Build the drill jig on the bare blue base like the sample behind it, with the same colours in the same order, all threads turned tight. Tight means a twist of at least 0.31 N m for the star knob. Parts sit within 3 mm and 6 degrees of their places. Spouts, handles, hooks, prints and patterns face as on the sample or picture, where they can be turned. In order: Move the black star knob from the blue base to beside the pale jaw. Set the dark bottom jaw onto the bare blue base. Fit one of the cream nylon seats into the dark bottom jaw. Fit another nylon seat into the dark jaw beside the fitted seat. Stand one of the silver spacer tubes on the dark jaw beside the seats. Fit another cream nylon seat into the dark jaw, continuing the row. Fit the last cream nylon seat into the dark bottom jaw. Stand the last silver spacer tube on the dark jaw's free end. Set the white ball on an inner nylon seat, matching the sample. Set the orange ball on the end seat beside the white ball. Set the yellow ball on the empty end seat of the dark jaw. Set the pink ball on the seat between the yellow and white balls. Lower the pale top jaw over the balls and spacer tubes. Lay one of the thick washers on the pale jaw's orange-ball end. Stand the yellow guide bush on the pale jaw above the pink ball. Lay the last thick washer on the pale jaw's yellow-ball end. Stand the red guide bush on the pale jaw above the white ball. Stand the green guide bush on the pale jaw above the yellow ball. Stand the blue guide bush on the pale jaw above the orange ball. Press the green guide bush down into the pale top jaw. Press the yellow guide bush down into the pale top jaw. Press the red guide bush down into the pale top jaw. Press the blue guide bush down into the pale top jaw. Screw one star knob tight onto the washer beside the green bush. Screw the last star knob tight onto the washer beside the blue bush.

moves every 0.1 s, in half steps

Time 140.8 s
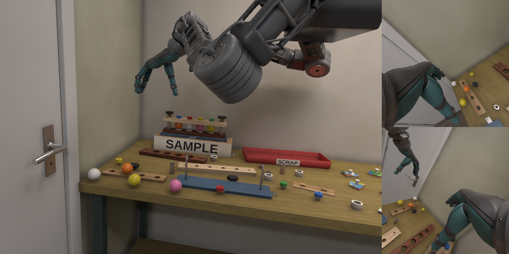C513 R513505538470595488408468477096t515488623i521606624m504606625r487607622e637486544 L473519464500600500599500483096t515512623i521394624m504394625r487393622e517500375

R479504436496472522500
R485506437496474522500
R488508442495476521500
R493512451497478517500
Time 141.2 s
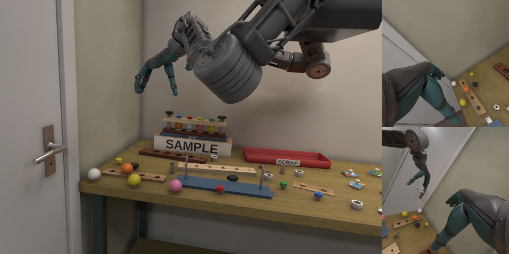C513 R510506525460589479419455462096t515488623i521606624m504606625r487607622e637488543 L473519464500600500599500483096t515512623i521394624m504394625r487393622e517500375

R496516463496482512500
R499520478499488508500
R500520493
R500516497498498501500
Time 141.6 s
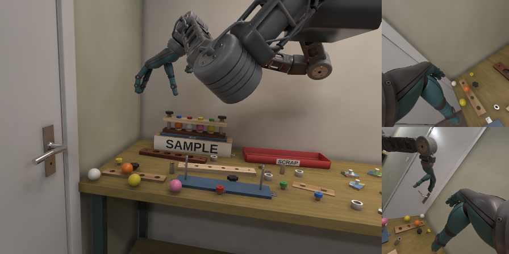C513 R510509522457587476425450457096t515488623i521606624m504606625r487607622e637489542 L473519464500600500599500483096t515512623i521394624m504394625r487393622e517500375

R500508500
hold
hold
B500500499
B499500492
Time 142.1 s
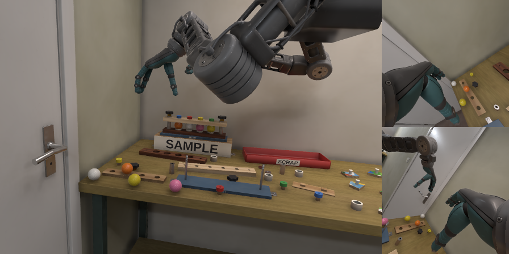C513 R510510522457587475425450457096t515488623i521606624m504606625r487607622e637489541 L473519465500600500599500483096t515512623i521394624m504394625r487393622e517500375

B499500480
B498500466
B497500452
B496500441
